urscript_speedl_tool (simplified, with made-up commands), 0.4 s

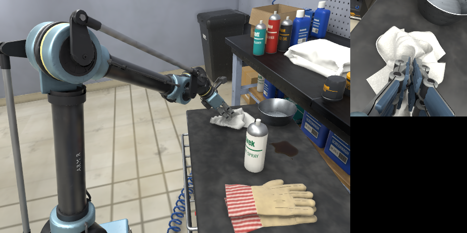R 178 599 916, 58 80 16, 27 0 -96, 7. Camera 644, -5 54 84, 100 10 0

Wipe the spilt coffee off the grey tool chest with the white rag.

speedl(in_tool([0.125, 0.024, -0.150, -0.22, -0.12, 0.16]), a=5)
rq_move(245)
